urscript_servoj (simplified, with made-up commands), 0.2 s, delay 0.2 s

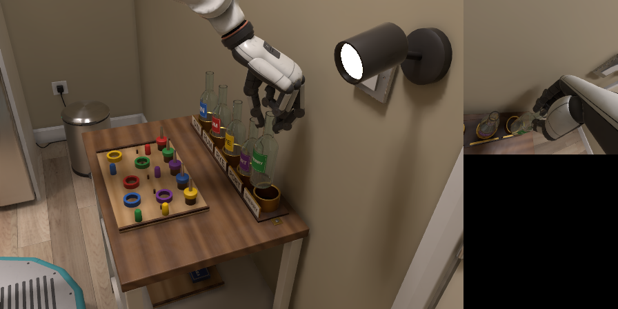R joints 20 32 71 -24 48 7, 776 -275 254, 0 0 -100, 84 -55 0, 16, tips 21 45 176, 34 81 179, 8 83 178, -15 61 80, -31 60 72. Torso joints 464. Base. Camera 364 -945 690, 36 75 -56, 91 -40 5
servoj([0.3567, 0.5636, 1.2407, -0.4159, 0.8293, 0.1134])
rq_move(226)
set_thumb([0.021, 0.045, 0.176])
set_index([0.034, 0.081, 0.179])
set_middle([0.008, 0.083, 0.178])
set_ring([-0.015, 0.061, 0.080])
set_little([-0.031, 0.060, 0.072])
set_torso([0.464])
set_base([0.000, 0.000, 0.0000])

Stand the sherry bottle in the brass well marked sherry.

servoj([0.2946, 0.6383, 1.1576, -0.6727, 0.9368, 0.4655])
rq_move(254)
set_thumb([0.023, 0.055, 0.174])
set_index([0.033, 0.075, 0.177])
set_middle([0.008, 0.079, 0.176])
set_ring([-0.014, 0.060, 0.080])
set_base([0.000, 0.000, -0.0003])
